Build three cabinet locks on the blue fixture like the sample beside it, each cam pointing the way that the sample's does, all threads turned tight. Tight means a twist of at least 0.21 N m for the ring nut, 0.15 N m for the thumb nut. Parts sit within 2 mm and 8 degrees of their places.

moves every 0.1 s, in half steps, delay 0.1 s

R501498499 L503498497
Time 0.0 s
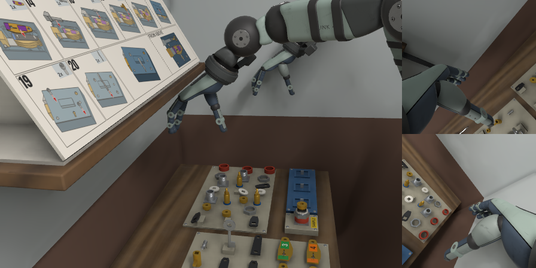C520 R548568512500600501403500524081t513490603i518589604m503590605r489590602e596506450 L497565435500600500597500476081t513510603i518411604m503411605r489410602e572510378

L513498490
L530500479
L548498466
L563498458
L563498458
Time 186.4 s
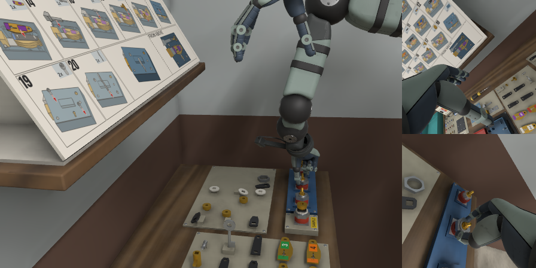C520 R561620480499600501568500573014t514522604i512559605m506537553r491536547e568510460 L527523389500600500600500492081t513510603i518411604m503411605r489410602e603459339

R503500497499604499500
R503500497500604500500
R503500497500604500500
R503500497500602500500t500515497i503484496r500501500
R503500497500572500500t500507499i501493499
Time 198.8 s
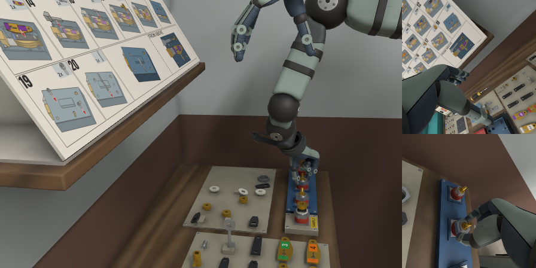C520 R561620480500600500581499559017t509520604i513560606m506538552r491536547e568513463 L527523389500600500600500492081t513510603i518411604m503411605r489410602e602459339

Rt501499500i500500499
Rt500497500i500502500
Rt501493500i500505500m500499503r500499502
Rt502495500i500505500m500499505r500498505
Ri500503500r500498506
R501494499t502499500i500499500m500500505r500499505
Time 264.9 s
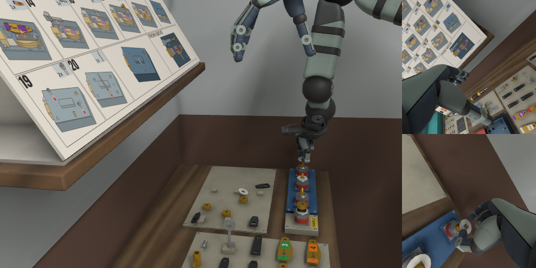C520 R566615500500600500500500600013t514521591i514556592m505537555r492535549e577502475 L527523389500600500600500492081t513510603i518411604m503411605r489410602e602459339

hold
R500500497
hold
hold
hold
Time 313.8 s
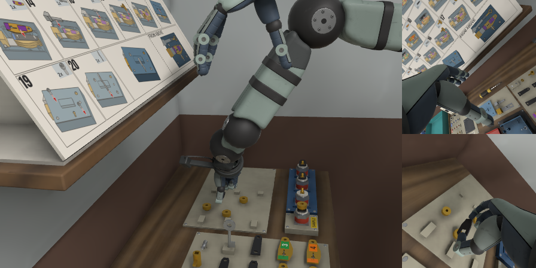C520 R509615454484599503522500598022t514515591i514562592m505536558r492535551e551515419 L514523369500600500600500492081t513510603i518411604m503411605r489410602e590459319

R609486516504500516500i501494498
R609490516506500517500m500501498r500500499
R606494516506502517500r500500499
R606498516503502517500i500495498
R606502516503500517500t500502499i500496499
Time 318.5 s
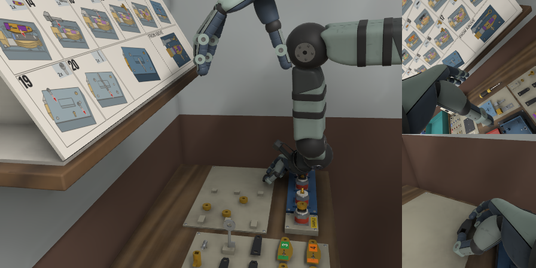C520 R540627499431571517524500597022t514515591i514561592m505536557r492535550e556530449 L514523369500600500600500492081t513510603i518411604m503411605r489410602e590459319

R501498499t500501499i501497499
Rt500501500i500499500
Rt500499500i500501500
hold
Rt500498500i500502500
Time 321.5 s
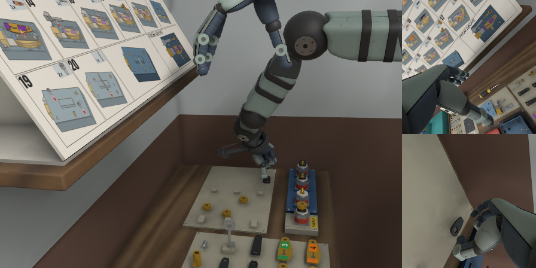C520 R541624498528596492525501597029t513511591i513567591m505536563r492534556e553524440 L514523369500600500600500492081t513510603i518411604m503411605r489410602e590459319

hold
R501498499
R501498499501500501500
R503500497503500511500
R501504496507498524500
R501506496508498528500
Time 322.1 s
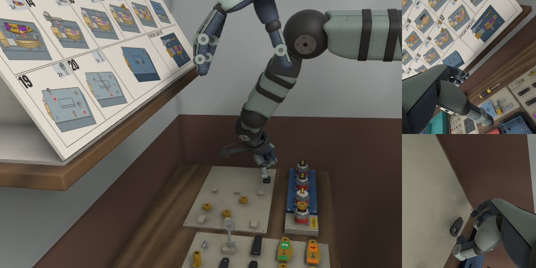C520 R541624498525597493525501597029t513511591i513567591m505536563r492534556e553523441 L514523369500600500600500492081t513510603i518411604m503411605r489410602e590459319

R504508496508500528500
R504508496505500523500
R503508497504500513500
R501510499501500507500
R503510497503498506500
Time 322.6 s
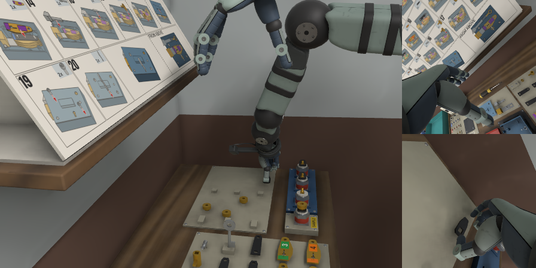C520 R540627498503600499524500597029t513511591i513567591m505536563r492534556e554519443 L514523369500600500600500492081t513510603i518411604m503411605r489410602e590459319

R503510497503498506500
R503508497
R503508500
R501498499
hold
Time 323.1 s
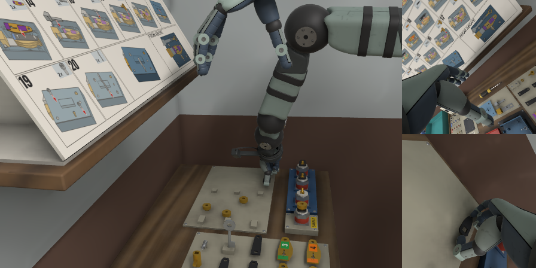C520 R540629498499600500523500597029t512511591i513567591m505536563r492534556e554521443 L514523369500600500600500492081t513510603i518411604m503411605r489410602e590459319

hold
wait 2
Rt501500500
Rt501501500
Rt501504500i501496500
Rt501505500i501495500
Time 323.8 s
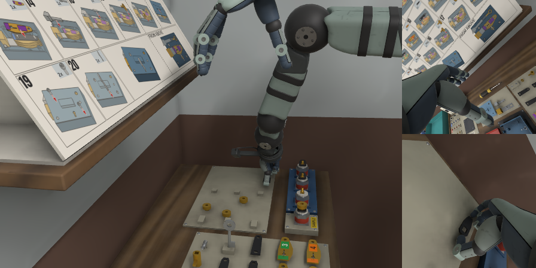C520 R540629498500600500523500597028t513511591i513567591m505536563r492534556e554521443 L514523369500600500600500492081t513510603i518411604m503411605r489410602e590459319

R501500499t500505500
Ri500495500
Rt500498500i500498500
Rt500499500m500500499r500500499
Rt500502499i500497499m500500497r500500497
R503500497
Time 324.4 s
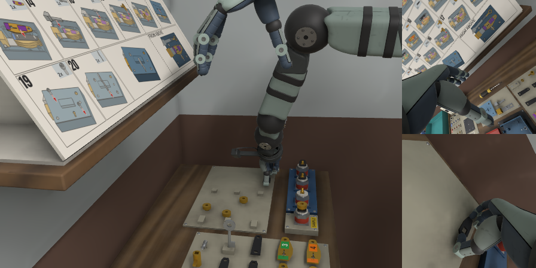C520 R540629498500600500523500597023t513514591i514562591m505536562r492534556e554521443 L514523369500600500600500492081t513510603i518411604m503411605r489410602e590459319

Rt500504499i500496499m500500497
Rm500500497r500500498
Rr500500498
Rm500500497r500500498
Rr500500498
hold
Ri501495499m500501498r500501498
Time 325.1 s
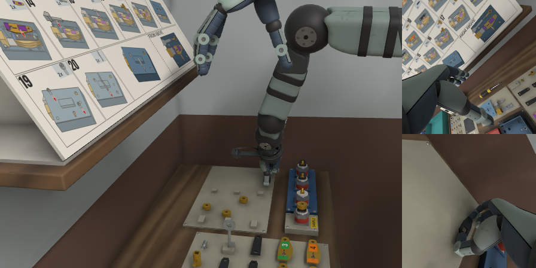C520 R540629498500600500523500597022t514515590i514562591m505536556r492534551e554521443 L514523369500600500600500492081t513510603i518411604m503411605r489410602e590459319

R501492499
R501482499
R506464489
R511444475
R520440452500500500500
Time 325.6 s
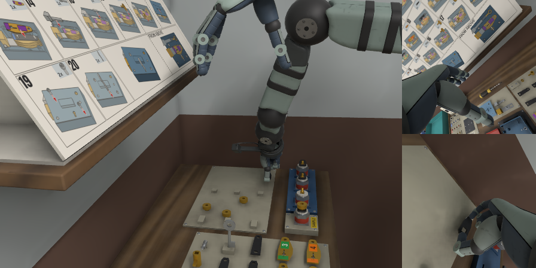C520 R541624497500600500523500597022t514516590i514562591m505537555r492535549e554517443 L514523369500600500600500492081t513510603i518411604m503411605r489410602e590459319

R532448430
R540462415
R542474411
R542486411
R542496411
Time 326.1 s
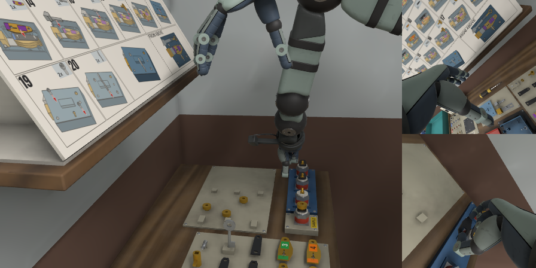C520 R551614477499600500524500597022t514516590i514562591m505537555r492535549e556502433 L514523369500600500600500492081t513510603i518411604m503411605r489410602e590459319

R533506428
R522512453
R513512476
R506506492
hold
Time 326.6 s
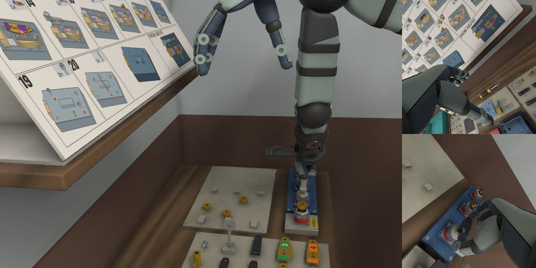C520 R557616463500600500524500597022t513516590i514562591m505537555r492535549e555502424 L514523369500600500600500492081t513510603i518411604m503411605r489410602e590459319

hold
hold
R503498500500504506500
R504500499504512513500
R504504499504512513500
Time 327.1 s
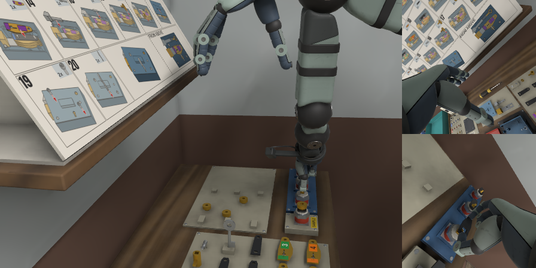C520 R557616463498600500525500597022t514516590i514562591m505537555r492535549e555502424 L514523369500600500600500492081t513510603i518411604m503411605r489410602e590459319

R503506500
R501508499
R501508499
R501508499
R503508500
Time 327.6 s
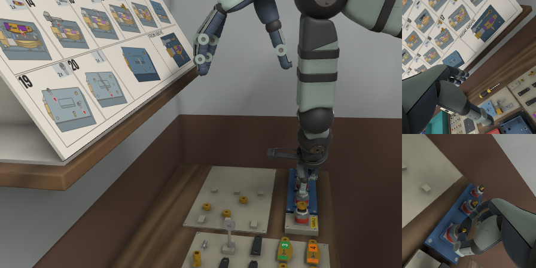C520 R557618464493600502530500595022t513516590i514562591m505537555r492535549e554504424 L514523369500600500600500492081t513510603i518411604m503411605r489410602e590459319

R503508500
R501508499
hold
R501498499
hold
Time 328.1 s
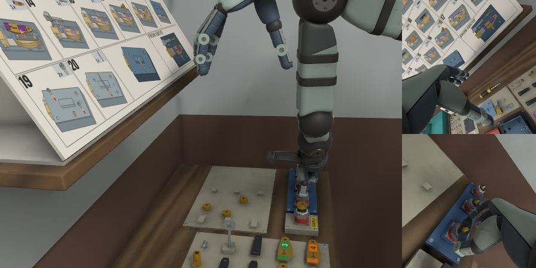C520 R557620464493600502530500595022t513516590i514562591m505537555r492535549e553506424 L514523369500600500600500492081t513510603i518411604m503411605r489410602e590459319

hold
hold
hold
hold
Rt500502500i500497500
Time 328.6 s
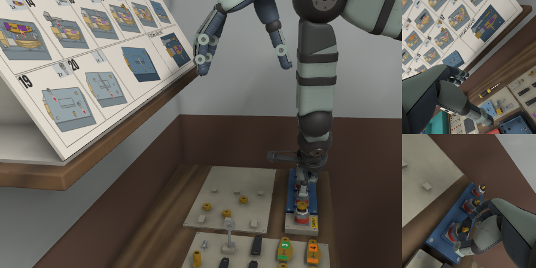C520 R557620464493600502530500595022t514515590i514562591m505537555r492535549e553506424 L514523369500600500600500492081t513510603i518411604m503411605r489410602e590459319

Rt500501500i500499500
Rt500499500i500501500
hold
Rt500498500i500502500
Rt499496500i499504500m500499503r500499502
Rt498496500i499505500m500500505r500499504
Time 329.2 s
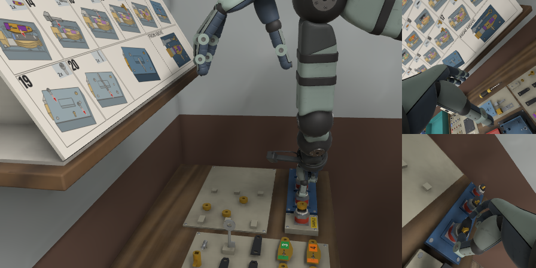C520 R557620464493600502530500595023t513515591i514563591m505537555r492535549e553506424 L514523369500600500600500492081t513510603i518411604m503411605r489410602e590459319

Rt499497500m500500505r500499505
Rt500499500m500500505r500500504
hold
R501494499t501502500i500497500r500500502
R500480500t501505500i500495500m500500501
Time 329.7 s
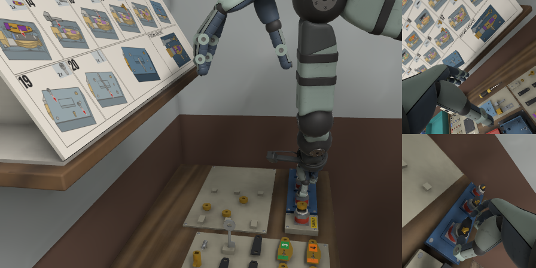C520 R557620464493600502530500595029t512511591i513568591m505537561r492534554e553506424 L514523369500600500600500492081t513510603i518411604m503411605r489410602e590459319

R487470501501492499500t501505500
R456478507503468497500t501504500i501495500
R425494512501448496500t500496500i500504500
R409504513501440496500
R408510515501438496500t500499500i500498500
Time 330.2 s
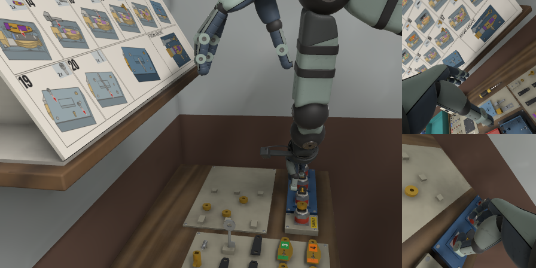C520 R548615465495600502509499600022t514515591i514563591m505537562r492534556e554503423 L514522369500600500600500492081t513510603i518411604m503411605r489410602e590459319

R409518516501438496500t500504500
R418524516500440494500i500495500
R436528512499440496500t500504500i500497500
R455526508500446497500i500499500
R479514504501468499500
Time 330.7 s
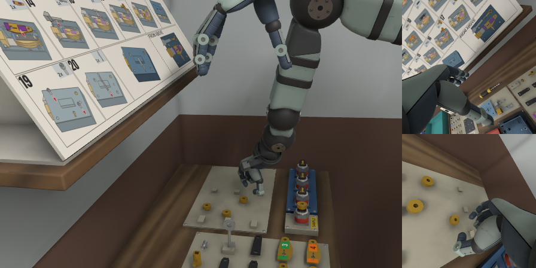C520 R524621469499600500453500588021t513516591i514561592m505537562r492534556e552509426 L514523369500600500600500492081t513510603i518411604m503411605r489410602e590459319

Rt500498500i500499500
R503498497t500501499i500496499m500500499r500500498
Rt500501500i500500499m500500501r500500499
R501502499i500501500m500500501r500500501
R503514500m500500501r500500501
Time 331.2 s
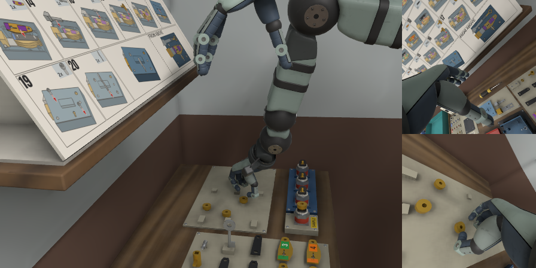C520 R521623469500600500441500580018t513518590i514558591m505537562r492534554e552511428 L514523369500600500600500492081t513510603i518411604m503411605r489410602e590459319

R504522501
R503520500
R501512499t501502499i500498500
R503504497t501505499i500495500
R503500497t501505500
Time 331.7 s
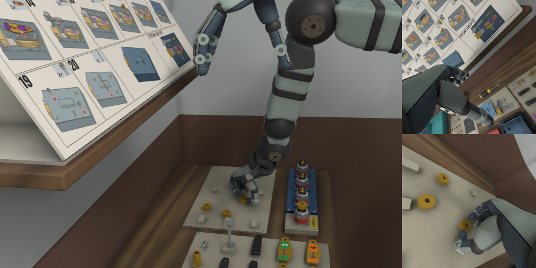C520 R522628470500600500441500581018t513518591i514560591m505537563r492534556e551515429 L514523369500600500600500492081t513510603i518411604m503411605r489410602e590459319

Ri501495500
R501498499i500495500
Rt500502500
Rt500499500i500499500
Rt500501499i500498499m500500499r500500499
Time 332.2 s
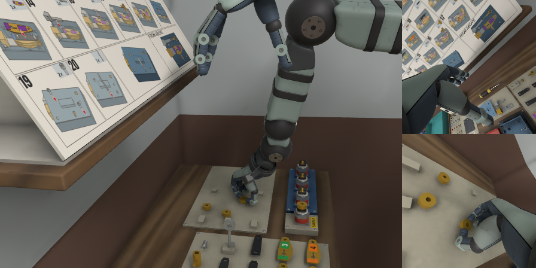C520 R522628470500600500441500580010t514523591i515554592m505537563r492534556e551516429 L514523369500600500600500492081t513510603i518411604m503411605r489410602e590459319

Rt500503498i501496498m500500497r500500497
Rt500505497i501494497
R501494499m500500497
R501482499t501506498i501493497m500500497r500500498
R506466500499492501500r500500498
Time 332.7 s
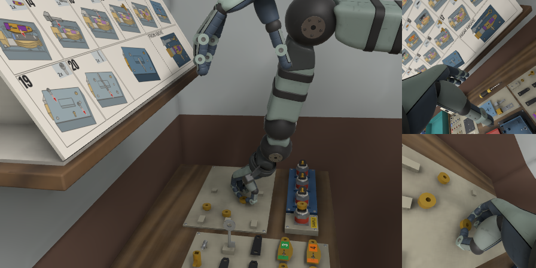C520 R522628470500600500441500581009t514524590i515553591m505537560r492534553e551515429 L514523369500600500600500492081t513510603i518411604m503411605r489410602e590459319

R520444503500470500500m500500497r500500498
R537430509500450500500r500500498
R562434515499440499500
R582448520499440499500m500500498r500500498
R590464523499440501500
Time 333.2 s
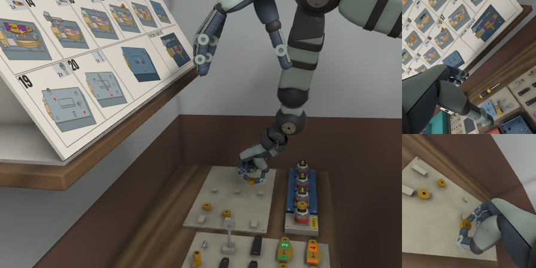C520 R529614472501600500418500558009t515524590i515553591m505537556r492534550e557501435 L514523369500600500600500492081t513510603i518411604m503411605r489410602e590459319

R592480525499442501500
R596494526499440499500m500501498r500501499
R600506525500436500500
R580520519500440503500
R549532510499450501500
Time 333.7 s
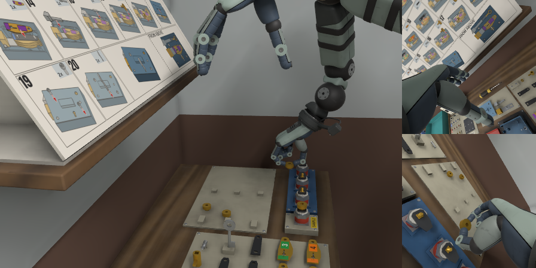C520 R554609479500600500400500505009t515524590i515553591m505538553r492535548e571501463 L514523369500600500600500492081t513510603i518411604m503411605r489410602e590459319

R523526503500468500500r500501499
hold
hold
hold
hold
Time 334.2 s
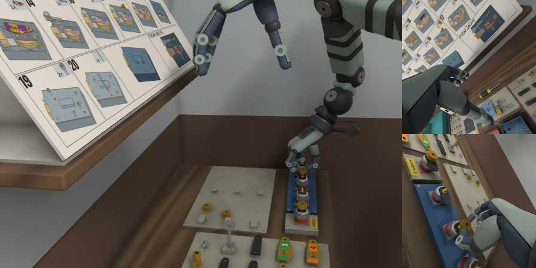C520 R561614481500600500402500480009t515524590i515553591m505538553r492536547e575508471 L514523369500600500600500492081t513510603i518411604m503411605r489410602e590459319

R503498500500500497500
R500498503501500493500
R499502501501500493500
R500506497
R503508497
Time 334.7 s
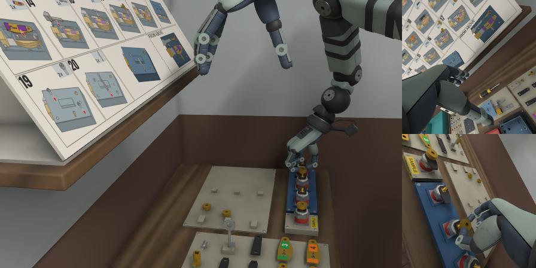C520 R561615481503600500402503480009t515524590i515553591m505538553r492536547e573508470 L514523369500600500600500492081t513510603i518411604m503411605r489410602e590459319

R503508500
hold
R501498499
hold
hold
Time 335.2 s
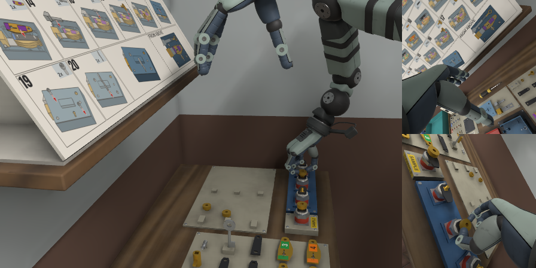C520 R561616481504600500402504480009t515524591i515553591m505538553r492536547e573509470 L514522369500600500600500492081t513510603i518411604m503411605r489410602e590459319

hold
hold
hold
R504498499500544500500t499505498i501494498
R504500499500584500500t500502499i501497499
R506500497500592500500t500501500i500499500
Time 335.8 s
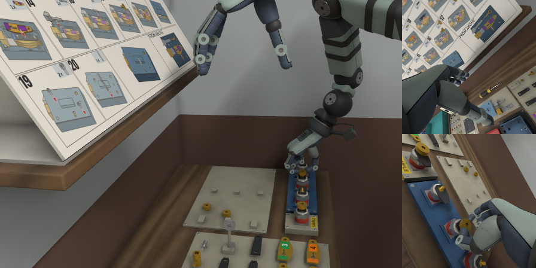C520 R561616481504600499400504503009t515524591i515553591m505538553r492536547e573508470 L514523369500600500600500492081t513510603i518411604m503411605r489410602e590459319

R506500497500586500500
R504500496500578500500i500499500
R503500497500570500500
R503500497500566500500
R504500496501564499500e461496429
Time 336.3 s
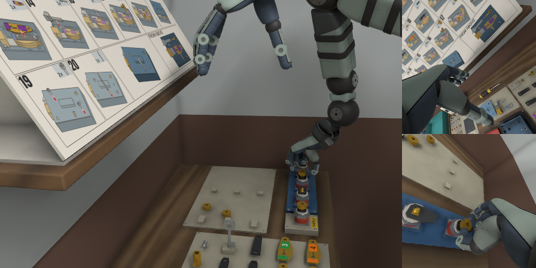C520 R561617481502600496428504570010t514524591i515553592m505538553r492536547e565503457 L514523369500600500600500492081t513510603i518411604m503411605r489410602e590459319

R504500496501568499500t501501500e476494450
R503498497500572500500i500497499e489496472
R503498497500578500500
R503500497501590499500
R501500496501602499500t501502499i500497499
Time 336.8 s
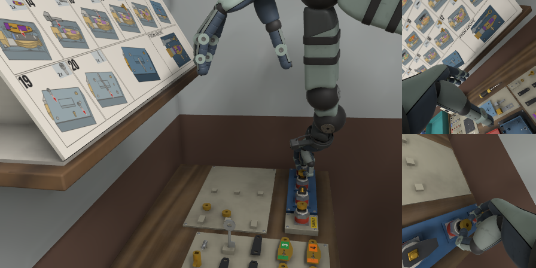C520 R562617481499600496487504599010t515523591i515553592m505538553r492536547e560501445 L514523369500600500600500492081t513510603i518411604m503411605r489410602e590459319

R501498493500606500500i500497499
R501498496500604500500i500496499
R500500497500604500500t501503499
R500500497500604500500
R500500494500604500500
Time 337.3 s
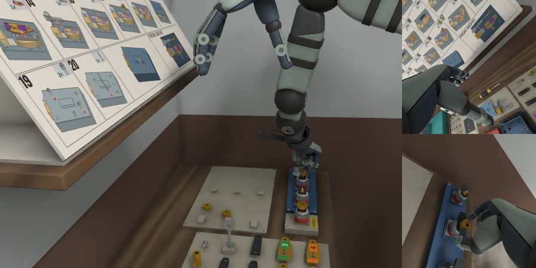C520 R561617480496600498575504566010t515523591i515553592m505538553r492536547e559503446 L514523369500600500600500492081t513510603i518411604m503411605r489410602e590459319

R499500496500602500500i501496498
R499500496500602500500
R500500497499602501500t502504498i501495498
R499500499499604501500t501504498
R499498499499584499500t501500499i500499498
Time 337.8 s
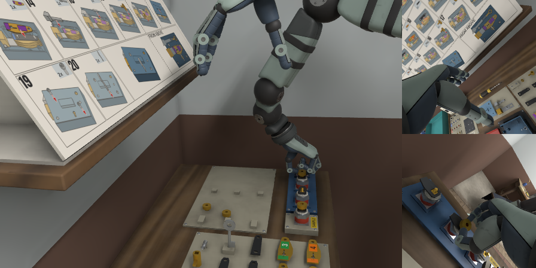C520 R561617480496600502597504475010t516523591i515553592m505538553r492536547e567509463 L514523369500600500600500492081t513510603i518411604m503411605r489410602e590459319

R501498499500546500500t499496500i499504498m500500501r500500501
Rt499495500i499505498m500499505r500499504
R501496496500502500500t499495500i499506499m500500505
Rt498498500i499504501m500500505r500499505
Rt499500500m500500505r500499504
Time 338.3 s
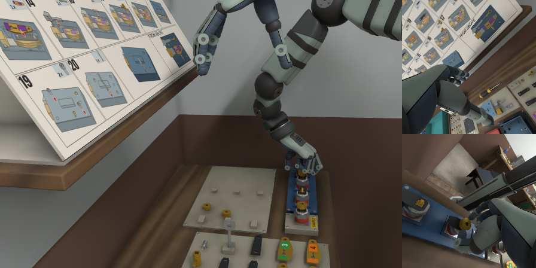C520 R560617480497600502585503447017t515518590i514558590m505537557r492535551e574512472 L514523369500600500600500492081t513510603i518411604m503411605r489410602e590459319

R503500500r500499504
R503500500499500499500i500500501
R503498500497500497500m500500501
R504498499496478496500
R506498497497436497500
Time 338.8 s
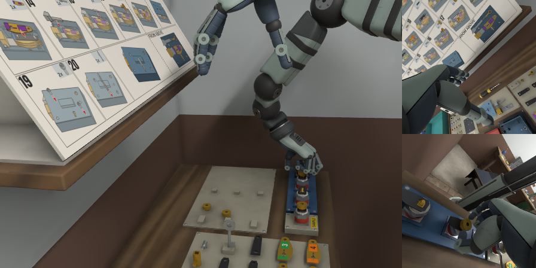C520 R561617480499600501586501449017t514519590i514560591m505537562r492534555e573513471 L514523369500600500600500492081t513510603i518411604m503411605r489410602e590459319

R504498496500404500500
R501498496501394501500
R504498499501394499500
R504498501500394500500
R504498501500392500500
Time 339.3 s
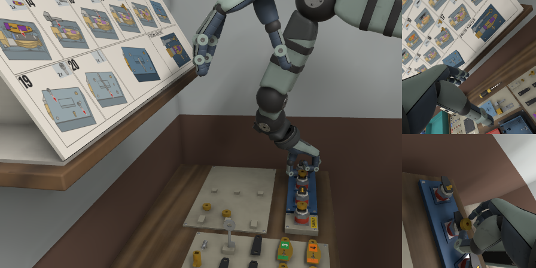C520 R561617480500600500593500536017t514519590i514560592m505537562r492534555e561508453 L514523369500600500600500492081t513510603i518411604m503411605r489410602e590459319

R503498500501392501500
R501498501501392501500
R500498500499392501500
R500498500499394501500
R499498501500392503500e499502501
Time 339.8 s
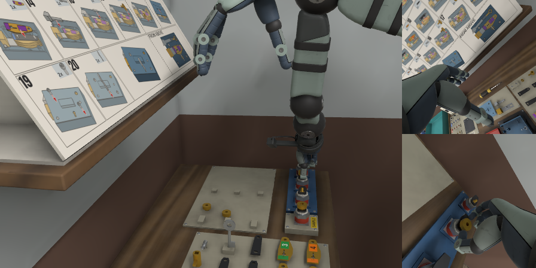C520 R562617480500600499519501598017t514519590i514560592m505537562r492534555e557503439 L514523369500600500600500492081t513510603i518411604m503411605r489410602e590459319

R499498501501402501500
R500498500501422501500e512500535
R500498500499436501500
R500498500500440500500
R500498500500442500500
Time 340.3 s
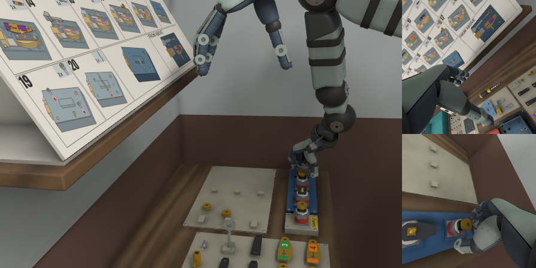C520 R561617481500600499445501583017t514519590i514560592m505537562r492534555e560503447 L514523369500600500600500492081t513510603i518411604m503411605r489410602e590459319

R500498497500442500500
R499498499499442501500
R499498499499438501500
R497498497499426501500
R497498497500412503500
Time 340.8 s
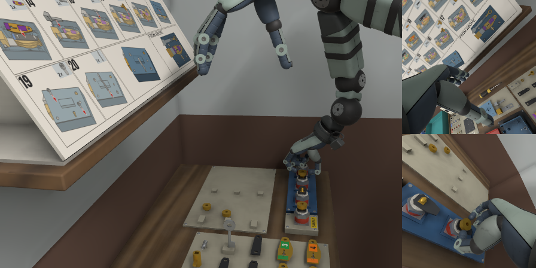C520 R561617481501600500409501540017t514519590i514560592m505537562r492534555e571504465 L514523369500600500600500492081t513510603i518411604m503411605r489410602e590459319

R499498496500402503500
R499498496499396501500t500501500i500499500
R499498496500394500500
R500498494500394500500t500506498i501495498m500500499r500500499e501526510
R501498496500424500500t500502500i500498500m500500501r500500501
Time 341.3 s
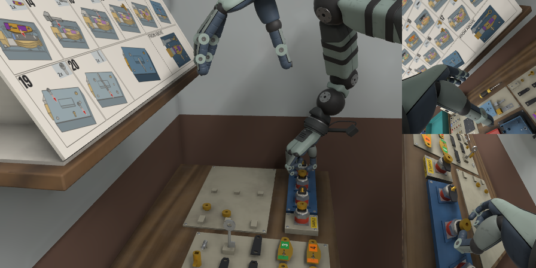C520 R560616481500600500414500449016t514520590i514559591m505537562r492534555e575512473 L514523369500600500600500492081t513510603i518411604m503411605r489410602e590459319

R503498497499468501500t500504500i500496500
R504498496i500497501r500500501
hold
Rt500501499i500497499r500500499
Rt500505498i501493497m500500497r500500498
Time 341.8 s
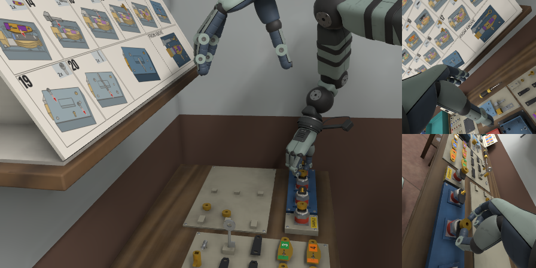C520 R561616481500600499429499430010t514523590i514555592m505537563r492534556e576514474 L514523369500600500600500492081t513510603i518411604m503411605r489410602e590459319

Rt501510495i502489494r500500497
Rt501511496
R501498499501532499500t502512496i502489495m500500497r500500498
R501498499501576499500r500500498
R503500497500600500500m500500497r500500498
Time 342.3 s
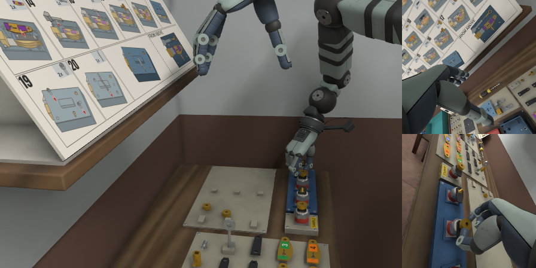C520 R560616481501600500418500443009t514524590i515553591m505537559r492534553e576513474 L514523369500600500600500492081t513510603i518411604m503411605r489410602e590459319

R503500497500606500500m500500497r500500498
R503500497501606499500t502511495i502490495r500500498
R503502497501604499500t502509496i502491496m500500498r500500498
R503502497503590500500t502508497i501492497m500500498r500500498
R504502496501572501500m500500498r500501498
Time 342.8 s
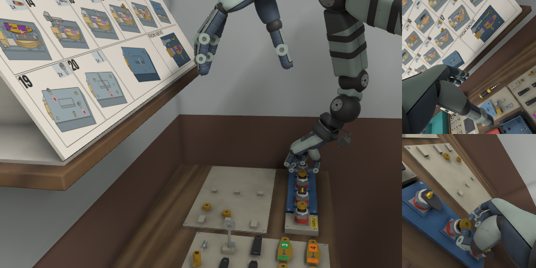C520 R561617481501600499404501529009t513524590i515553591m505537555r492534550e576505470 L514523369500600500600500492081t513510603i518411604m503411605r489410602e590459319

R504502496500562500500i501493497m500501498
R503502497500558500500t502507497
R501502496500558500500r500501499
R501500496501558499500t502506498
R501500496501560499500t502507497r500501499
